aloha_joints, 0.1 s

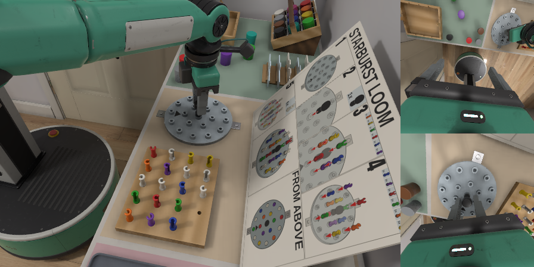R joints 93 18 -105 79 -84 76 32, 661 -55 853, 0 0 -100, 46 -89 0, 29. L joints 110 37 -87 101 -71 102 -114, 551 156 1119, 0 0 -100, 0 -100 0, 110. Torso joints 575. Camera 756 -556 1302, -12 67 -73, 98 22 4
[1.919, 0.651, -1.516, 1.757, -1.246, 1.774, -1.994, 1.00, 1.620, 0.315, -1.837, 1.371, -1.474, 1.331, 0.557, 0.27, 0.575]

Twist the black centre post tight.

[1.920, 0.650, -1.516, 1.756, -1.245, 1.776, -1.994, 1.00, 1.614, 0.321, -1.826, 1.378, -1.484, 1.333, 0.081, 0.27, 0.574]
